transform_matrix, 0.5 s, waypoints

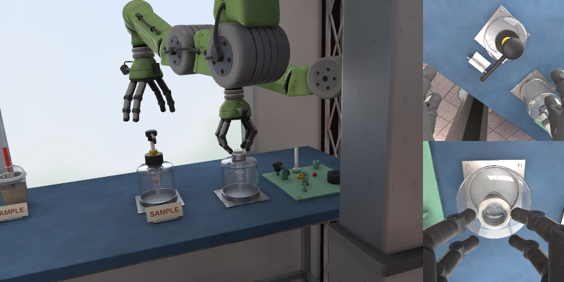R 512 67 150, 0 0 -100, -1 100 0, 39, tips 19 -27 147, 18 28 147, -18 27 146, -18 -27 146. L 520 319 285, 0 -1 -100, 65 -76 0, 126, tips 18 74 147, 18 -74 147, -18 -74 147, -18 74 147. Base. Camera -458 411 424, 94 -25 -24, -28 -96 -7
right matrix: -1.000 -0.006 0.001 0.512 -0.006 1.000 -0.004 0.067 -0.001 -0.004 -1.000 0.150; gripper: 0.039; thumb: 0.019 -0.027 0.147; index: 0.018 0.028 0.147; middle: -0.018 0.027 0.146; ring: -0.018 -0.027 0.146
left matrix: 0.764 0.646 -0.001 0.520 0.646 -0.764 -0.005 0.319 -0.004 0.004 -1.000 0.285; gripper: 0.126; thumb: 0.018 0.074 0.147; index: 0.018 -0.074 0.147; middle: -0.018 -0.074 0.147; ring: -0.018 0.074 0.147
base: 0.000 0.000 0.000

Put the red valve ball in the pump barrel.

right matrix: -1.000 -0.030 0.001 0.515 -0.030 1.000 -0.004 0.041 -0.001 -0.004 -1.000 0.175; gripper: 0.040; thumb: 0.019 -0.028 0.147; ring: -0.018 -0.028 0.147
left matrix: 0.764 0.646 -0.001 0.520 0.646 -0.764 -0.005 0.319 -0.003 0.003 -1.000 0.286
